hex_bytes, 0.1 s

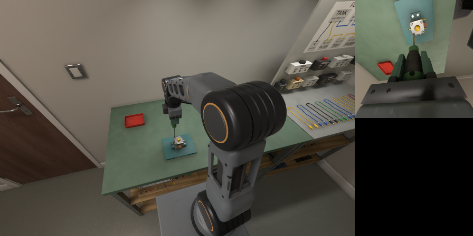R -17 482 442, 0 100 0, 21 0 -98, 31. Base. Head -15 47. Camera 715, 0 73 68, 100 0 0

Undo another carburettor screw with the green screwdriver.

7FE80480080D804522C0B800800800800800
